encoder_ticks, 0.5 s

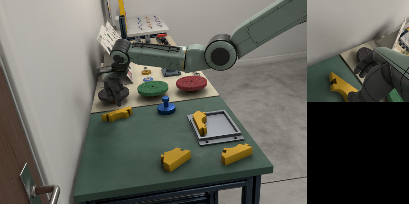R joints -1 51 48 -27 -73 49, 861 -57 85, 0 0 -100, 70 -71 0, 49, tips 19 22 148, 30 90 150, 9 90 150, -13 49 79. Torso joints 658. Base. Camera 328 926 582, 31 -85 -43, -95 -30 -10
2031,2623,2590,1735,1220,2608,49,19,22,148,30,90,150,9,90,150,-13,49,79,658,0,0,2048

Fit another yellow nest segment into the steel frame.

2031,2624,2597,1737,1212,2603,49,19,22,148,30,90,150,9,90,150,-13,49,79,642,0,0,2048
